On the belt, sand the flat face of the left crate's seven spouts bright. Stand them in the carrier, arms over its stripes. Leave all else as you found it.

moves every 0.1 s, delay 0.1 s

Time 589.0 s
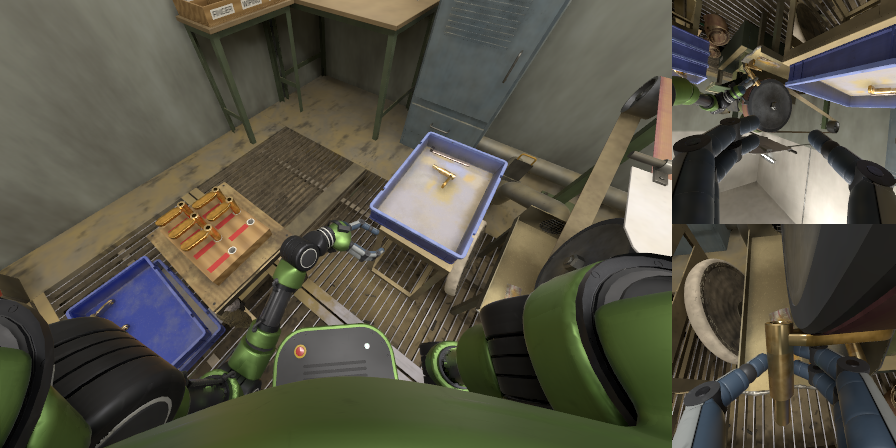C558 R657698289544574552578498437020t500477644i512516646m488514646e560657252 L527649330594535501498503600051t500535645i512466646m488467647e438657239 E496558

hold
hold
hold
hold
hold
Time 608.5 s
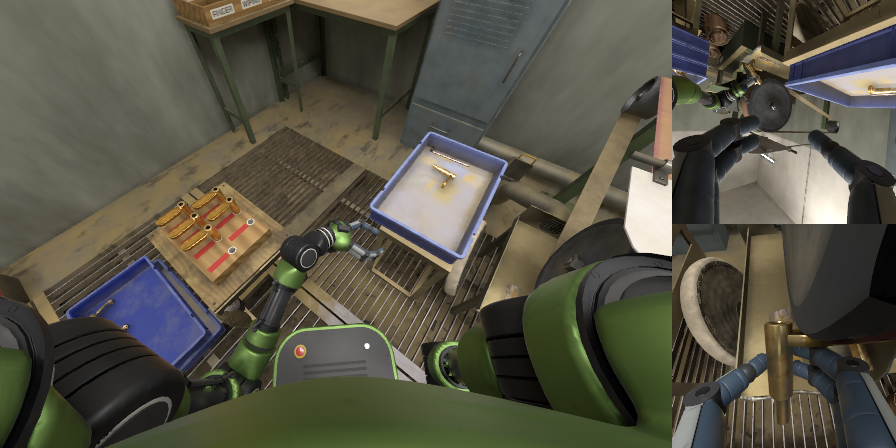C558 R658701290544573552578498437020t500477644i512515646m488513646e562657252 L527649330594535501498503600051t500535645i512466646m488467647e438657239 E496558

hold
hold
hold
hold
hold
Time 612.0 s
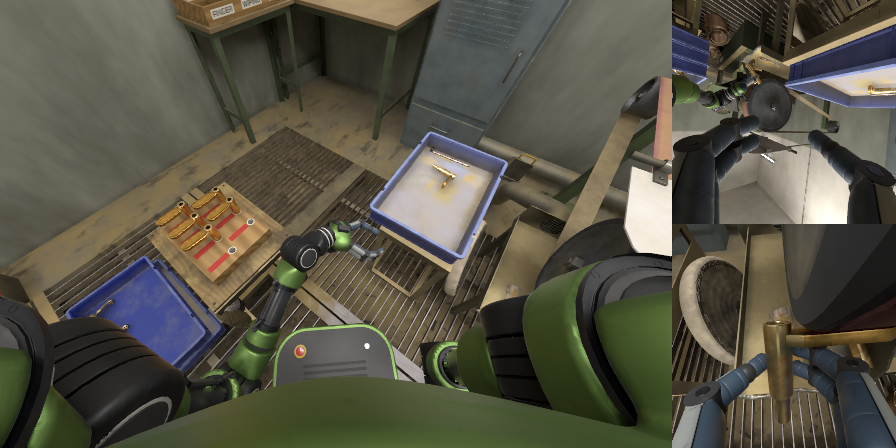C558 R658701290544573552578498437020t500476645i512514646m488513646e561657252 L527649330594535501498503600051t500535645i512466646m488467647e438657239 E496558

R465514501t500518495i500482492m500482492 L498499505506497505500
R451516513t500517495i500484492m500483492 L498499507508496507500
R448511521497497497500t500516496i500485493m500484493 L497500508509496508500
R453506524493494495500m500485494 L496500508509495509500
R467500519489491491500t500516496i500486494m500486494 L496500507509495510500
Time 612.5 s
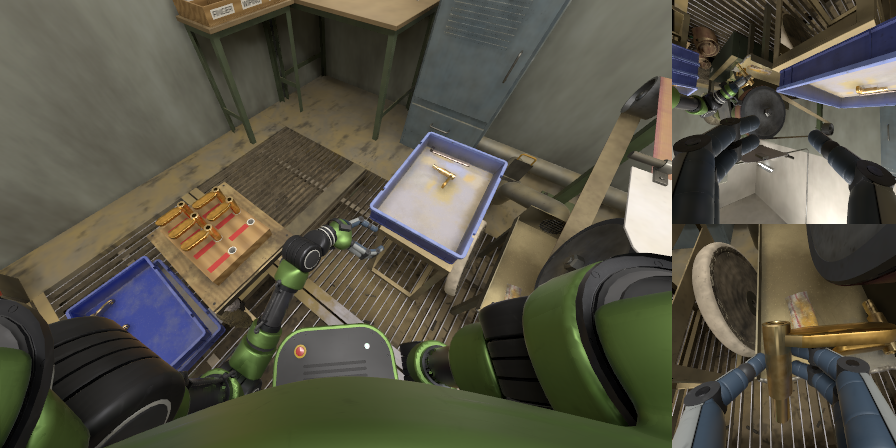C558 R644707293544573552579496438021t500475645i512514645m488512646e549657252 L526649333591541508494495600051t500535645i512466646m488467647e438657240 E496558

R480496513486488488500t500516495i500487494m500487494 L495500507509495510500
R490493508485486486500 L495500506509495510500
R496491505484485486500 L494501505509495510500
R499490504484485486500i500488495 L493501504509494510500
R501488504484484485500 L492501503510494510500
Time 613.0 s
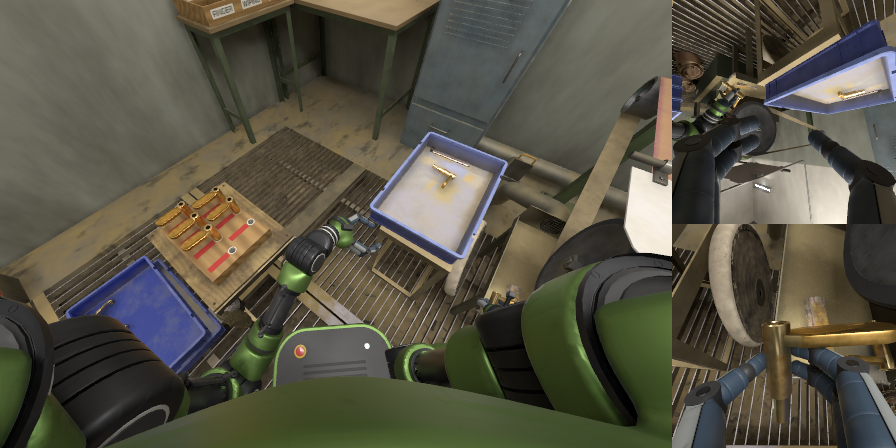C559 R641707295548575546585473455021t500475646i512514645m488512646e544658247 L528651332583552520488482598051t500535645i512466646m488467647e442658236 E496558

R502487504484484485500 L492501503510495510500
R503485504485484485500 L492501503509495510500
R503483505485484485500 L491502502509495510500
R504482505485484485500 L490502501509494510500
R504480506485484485500 L489502500509494510500
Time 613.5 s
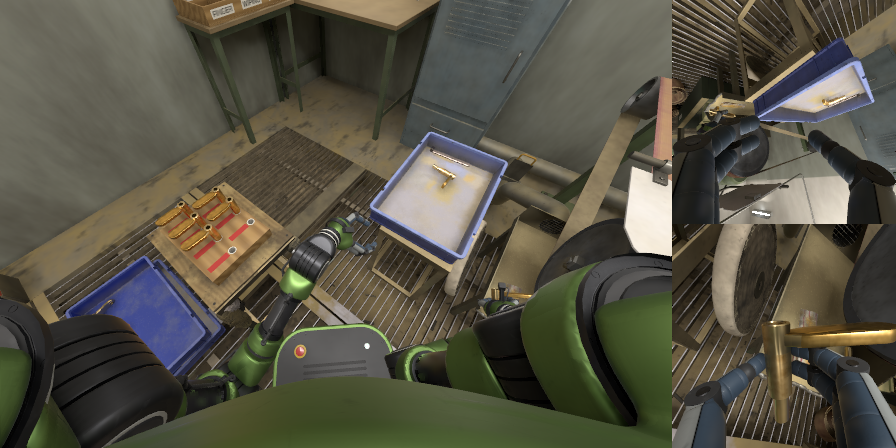C559 R642702297553574541584450482021t500475646i512514645m488512646e545658246 L524652334574559532485468594051t500535645i512466646m488467647e441658234 E496558

R504479507485484485500 L489502500508494510500
R504477509486483485500 L488502500508495510500
R504476510486483485500 L488503500508495510500
R503475512486483485500 L487503500509495511500
R502474513486483485500 L487503500509494511500
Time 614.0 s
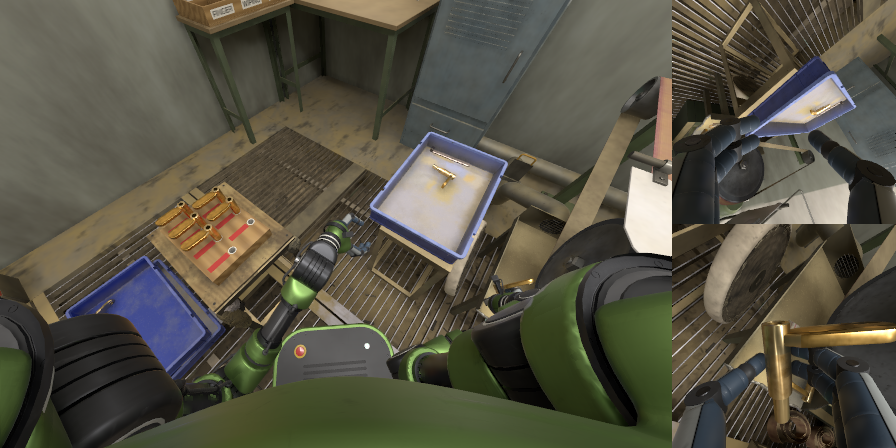C559 R644695300559571539573433511021t500475646i512514645m488512646e546658245 L520653334563564544483456588051t500535645i512466646m488467647e438658232 E496558

R501473515487482485500t500515495i500489496m500488495 L486502500509494511500
R500472516487482485500 L486502500508494510500
R498471518488481485500 L486501500508495510500
R497471520488481486500 L485502500508495510500
R495470523488480486500t500517495 L485502501509495510500
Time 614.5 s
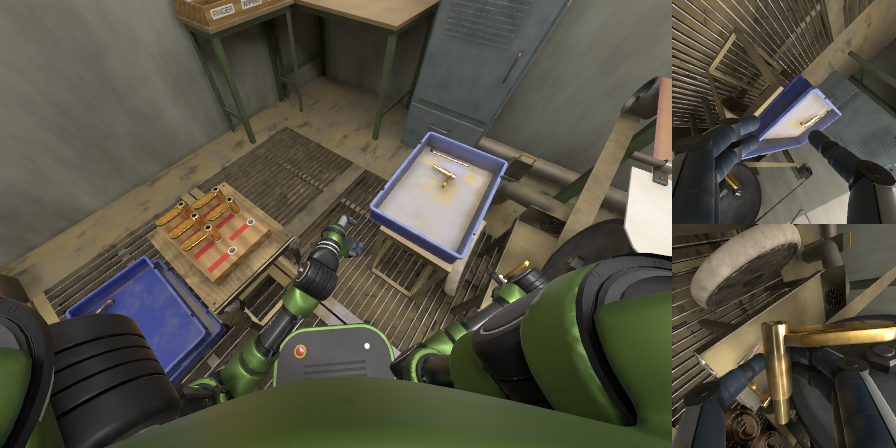C559 R644685306563566542553425539021t500475646i512513646m488512646e549658245 L515654335550567555484444582051t500535645i512466646m488467647e436657230 E496558

R493470525488480487500 L485502501509494510500
R490470528489479487500 L485501502509494510500
R487471530490479488500 L485501502509494510500
R484472533491478489500 L485501502509495511500
R481474535491477490500 L486501503509495511500
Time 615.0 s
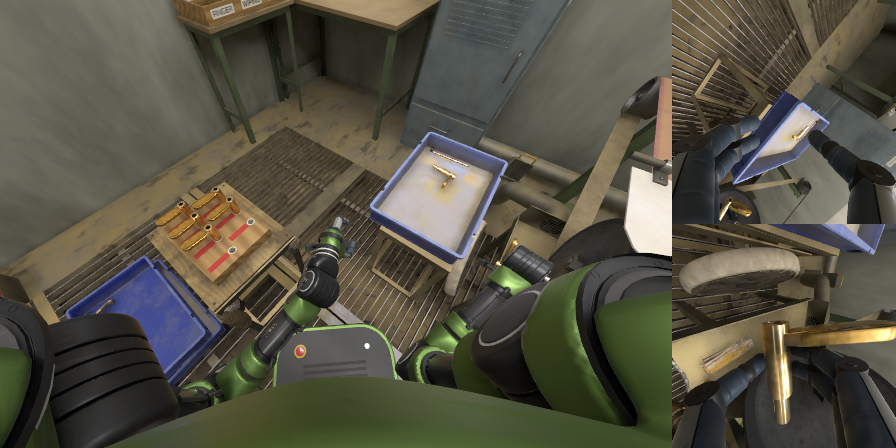C559 R641674317561562549526426562021t500475646i512513646m488512646e552658246 L509655336536566566487433573051t500535645i512466646m488467647e433657228 E496558

R477476537492476491500 L487500504509495510500
R474478539493476492500 L487499504509495510500
R471480540494475493500 L487499505509495510500
R468482541494475495500 L487499505509495510500
R465485542494474496500 L488499506510495510500
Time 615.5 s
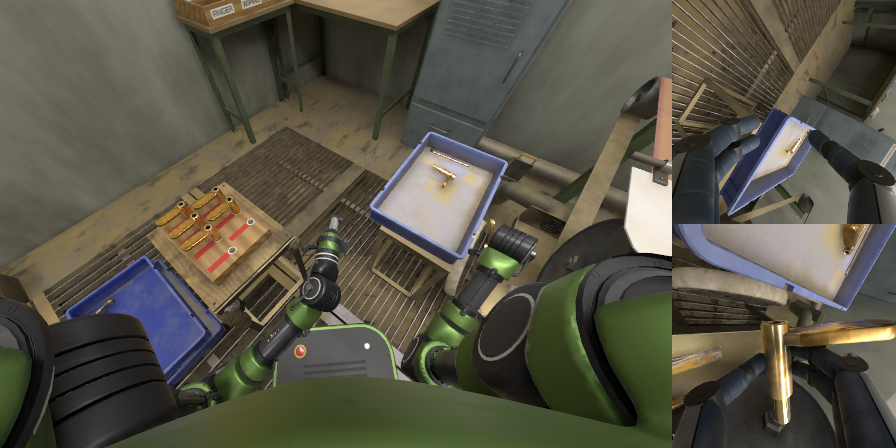C559 R632666332551562560496432573021t500475646i512513646m488512646e556658250 L503655338523562575492424564051t500535645i512466646m488467647e431656228 E496558

R462486543495474497500 L489499507510495510500
R460489543495474497500i500491496m500489495 L490498508510495510500
R458491542495474498500 L490498509509495510500
R457493542495473499500 L491498509509495510500
R456494541495473499500 L492498510509495510500
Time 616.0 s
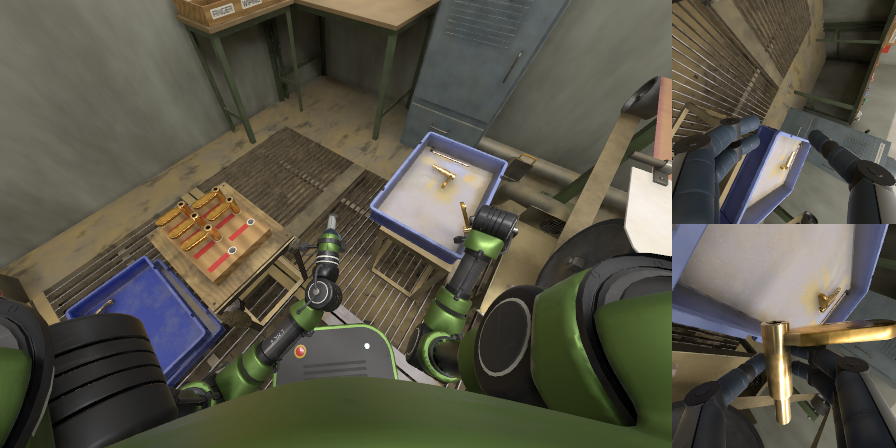C559 R617663349531565569469438572021t500475646i512514646m488513646e559658256 L499654341509554584499416554051t500535645i512466646m488467647e431656228 E496558

R454495541496473500500 L493498511509496510500
R453497541496474500500 L493498512509496511500
R451498540495474501500 L493498513509496511500
R450499539495474501500 L494498514509495511500
R448499538495474501500 L495497516509495510500
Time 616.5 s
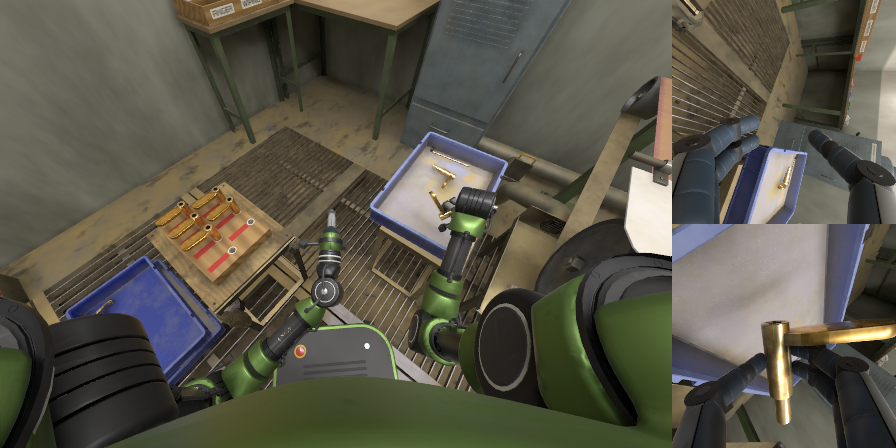C559 R599662365506570571445443561021t500475645i512514646m488513646e561657264 L496654346497544590509411544051t500535645i512466646m488467647e433657229 E496558

R447500538495474501500 L496496517509495510500
R446500537495474501500 L496496518509495511500
R445500537494474501500 L497496519509496511500
R444500535494474501500 L497496521508496511500
R443500534493474502500 L498496522508496511500
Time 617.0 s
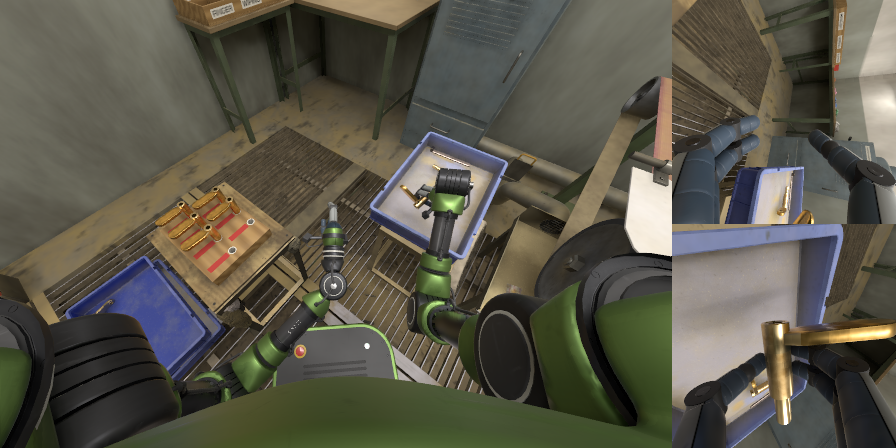C559 R578663379482575563427447543021t500475645i512514646m488513646e561654276 L494652353486532594519408535051t500535645i512466646m488467647e438658233 E496558

R442500533493474502500 L497496524508495511500
R441500533493474502500 L497496525507495512500
R439499531493474501500t500517494 L497495527507495512500
R438498530492475501500 L497494529507495512500
R437497528492475501500 L497493531507495512500
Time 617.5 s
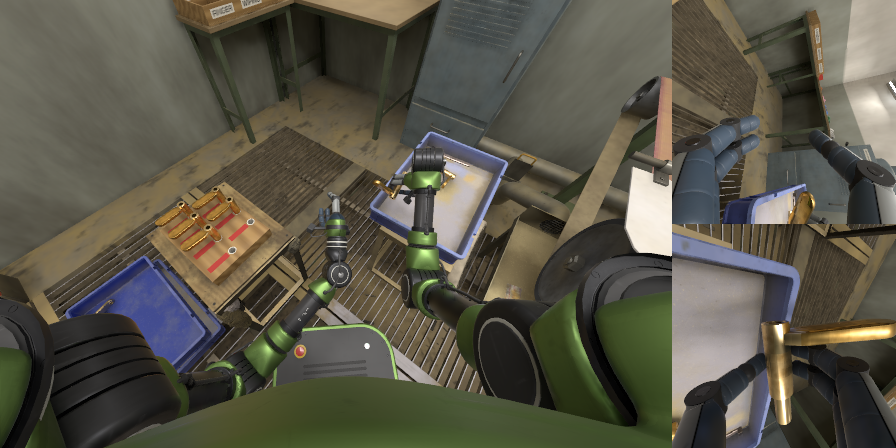C559 R555664392462580546417448521021t500475645i512514646m488513646e558648291 L493651363476520595531409527051t500535645i512466646m488467647e444658239 E496558

R437496527491476501500 L496493532506494511500
R436495524491476500500 L496493531505495510500
R434493522490476500500 L495493527504495509500
R434491519490476499500 L496494519503497507500
R433489516490476499500 L497496511
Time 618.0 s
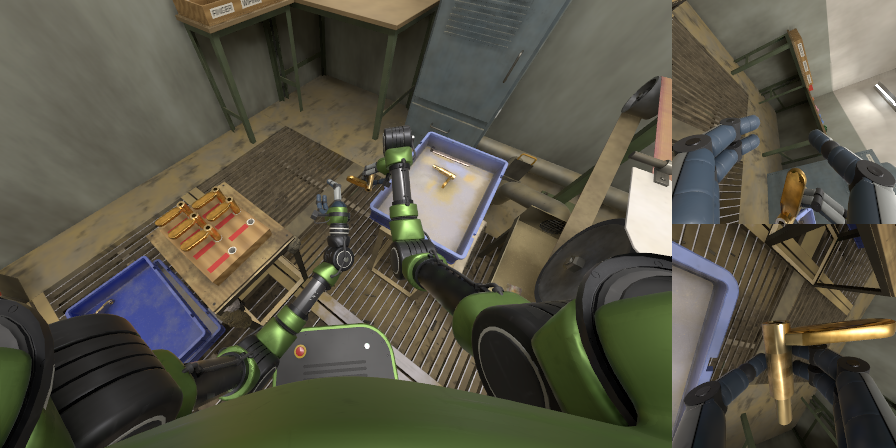C559 R530664401451584521414450500021t500476645i512515646m488514646e551638307 L492648375467509594542413524051t500535645i512466646m488467647e451658247 E496558

R434486512489476499500
R434484508488476498500
R435480503488477498500
R436478498487478497500 L500499499
R443477493488480496500
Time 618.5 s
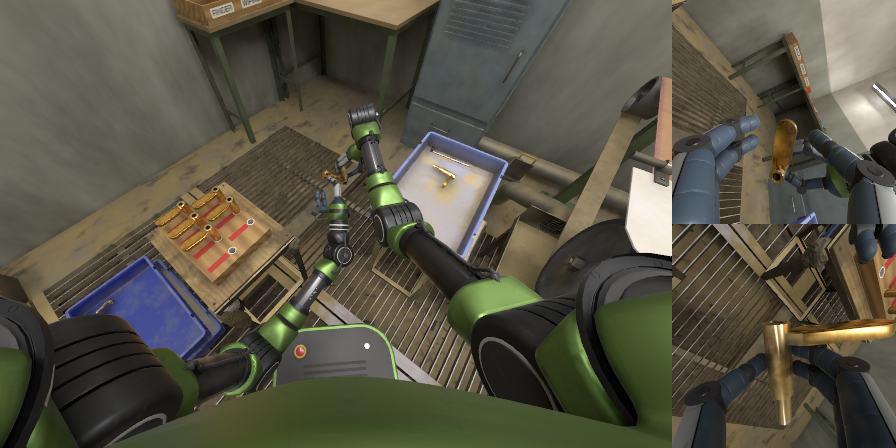C559 R505659405451587491416450480021t500476645i512515646m488514646e538620322 L491648376466508594544413523051t500535645i512466646m488467647e452657250 E496558

R452478490489483496500
R468482490493488497500
R482488493
hold
hold
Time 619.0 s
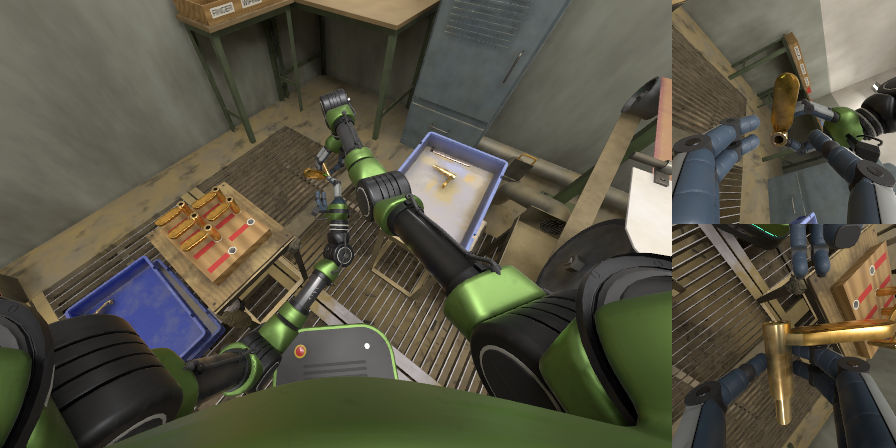C559 R490653402458587473418451471021t500476645i512515646m488514646e527602330 L491648376466508594544413523051t500535645i512466646m488467647e453657250 E496558

hold
hold
hold
hold
R501498498499499500500
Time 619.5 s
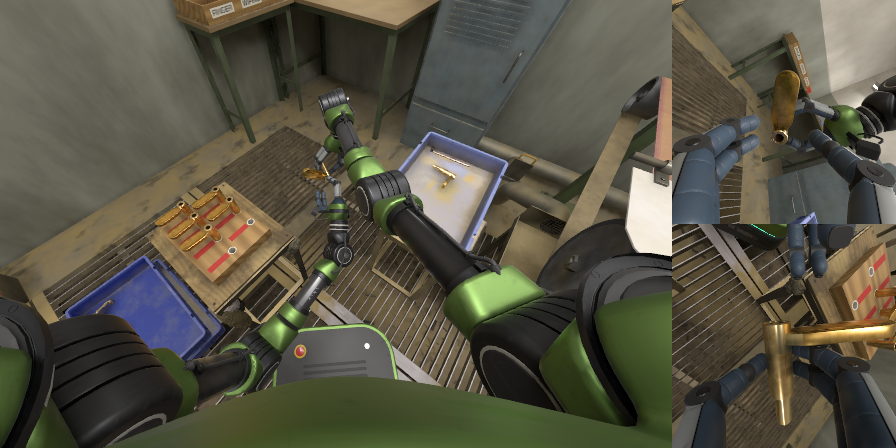C559 R490653401458587473418451470021t500476645i512515646m488514646e527601330 L491648376466508594544413523051t500535645i512466646m488467647e452657249 E496558

L501499499
R501497498
R501497498
hold
hold
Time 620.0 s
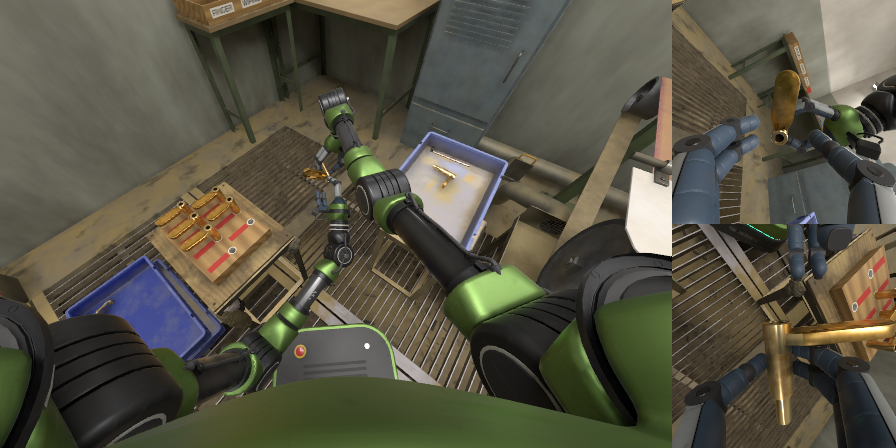C559 R490653401459586471418451470021t500476645i512515646m488514646e527601330 L492648376466508594544413523051t500535645i512466646m488467647e452657250 E496558

Ri500490497
hold
hold
hold
hold
